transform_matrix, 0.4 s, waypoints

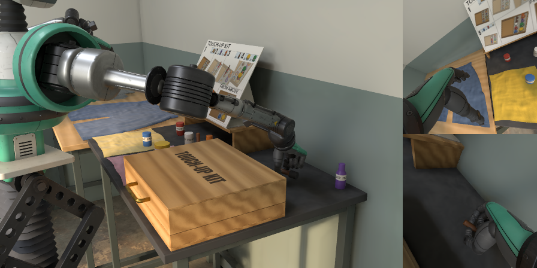R 528 -479 24, -1 12 -99, 100 6 0, 2, tips 18 34 106, 18 58 108, 6 44 67, -10 41 59, -21 40 54. L 479 287 283, 0 0 -100, -100 1 0, 96, tips 15 12 123, 21 -106 124, 4 -106 125, -13 -107 122, -28 -104 102. Base. Camera -412 -1020 509, 70 64 -31, 66 -75 -3
right matrix: -0.060 0.998 -0.007 0.528 0.991 0.061 0.119 -0.479 0.119 0.000 -0.993 0.024; gripper: 0.002; thumb: 0.018 0.034 0.106; index: 0.018 0.058 0.108; middle: 0.006 0.044 0.067; ring: -0.010 0.041 0.059; little: -0.021 0.040 0.054
left matrix: -0.010 -1.000 0.000 0.479 -1.000 0.010 -0.001 0.287 0.001 0.000 -1.000 0.283; gripper: 0.096; thumb: 0.015 0.012 0.123; index: 0.021 -0.106 0.124; middle: 0.004 -0.106 0.125; ring: -0.013 -0.107 0.122; little: -0.028 -0.104 0.102
base: 0.000 0.000 0.000

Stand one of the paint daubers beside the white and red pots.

right matrix: -0.061 0.998 -0.008 0.529 0.983 0.061 0.174 -0.491 0.174 0.003 -0.985 0.033; gripper: 0.000; thumb: 0.018 0.035 0.105; index: 0.019 0.056 0.106; ring: -0.010 0.042 0.059
left matrix: 0.000 -1.000 0.000 0.479 -1.000 0.000 0.000 0.287 0.000 0.000 -1.000 0.283
base: 0.000 -0.001 0.000
